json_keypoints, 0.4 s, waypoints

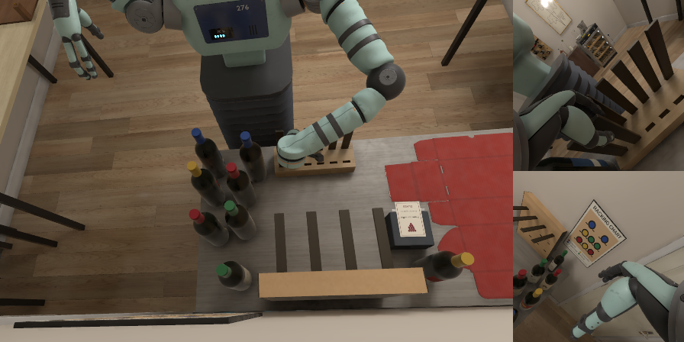R 329 -237 687, 0 0 -100, 100 0 0, 81, tips 13 -10 103, 18 89 104, 3 90 105. L 317 150 188, -1 0 -100, 100 0 -1, 26, tips 13 -20 105, 18 -59 105, 4 -59 105. Base. Camera 797 129 1140, -39 -10 -91, 2 99 -12
{"right": {"points": [328.7, -237.1, 806.6, 278.6, -237.1, 686.5, 379.2, -237.1, 686.7], "thumb": [12.6, -10.3, 103.3], "index": [17.8, 89.0, 104.3], "middle": [3.4, 89.6, 105.3]}, "left": {"points": [317.4, 149.8, 308.4, 339.8, 149.6, 188.2, 293.5, 149.8, 188.5], "thumb": [12.9, -19.9, 104.9], "index": [18.1, -58.6, 105.3], "middle": [3.7, -58.9, 105.3]}, "base": [0.0, 0.0, 0.000]}

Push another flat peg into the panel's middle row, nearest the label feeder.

{"right": {"points": [329.2, -237.2, 806.6, 278.7, -237.1, 686.7, 379.3, -237.1, 686.5]}, "left": {"points": [315.7, 149.5, 289.9, 340.0, 149.3, 170.1, 293.1, 149.4, 169.7], "thumb": [13.0, -19.9, 104.9], "index": [18.1, -58.9, 105.4], "middle": [2.8, -59.6, 105.3]}, "base": [-0.1, -0.7, 0.001]}
